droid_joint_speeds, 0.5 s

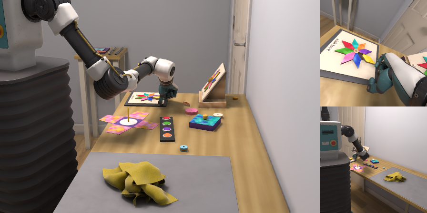R joints 5 35 92 48 -59 -5, 468 -384 4, -2 17 -99, 99 11 0, 22, tips 16 21 106, 17 73 108, 7 43 74, -10 40 66, -21 39 59. Torso joints 388. Base. Camera -1020 -1082 568, 85 41 -33, 43 -90 -1

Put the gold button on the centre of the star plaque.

[-0.02, -0.08, 0.07, -0.10, -0.04, 0.05, 0.77, 0.000, 0.000, 0.000, 0.000, 0.000, 0.000, 0.000, 0.000, 0.000, 0.000, 0.000, 0.000, 0.000, 0.000, 0.000, 0.000, 0.000, 0.000, 0.000]
